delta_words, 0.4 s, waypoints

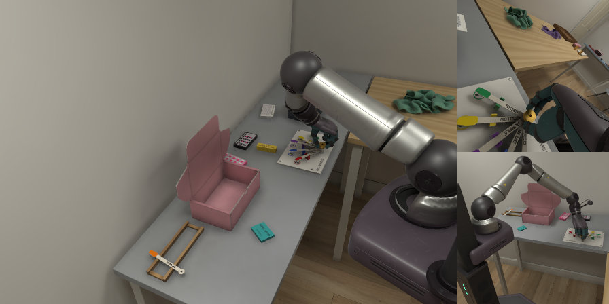R 304 793 1104, 0 100 4, 99 -1 10, 18, tips 15 29 124, 24 62 125, 6 60 124, -10 43 56, -22 42 51. Base. Camera 840, -3 59 81, 100 5 0

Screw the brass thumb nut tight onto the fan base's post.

R left 3 cw 58 close 14t504521493i498490496m500495498r500500500l501499501 B499500500
